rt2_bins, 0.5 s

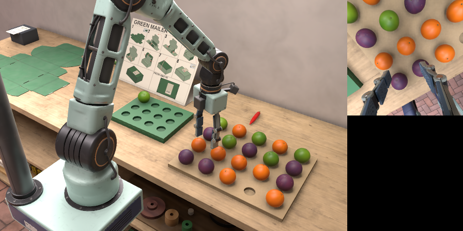R 436 -104 122, 0 1 -100, -35 -94 -1, 67. Base. Camera -401 -537 842, 69 46 -56, 56 -83 0

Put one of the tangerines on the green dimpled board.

0 95 54 110 128 128 92 131 128 128 128
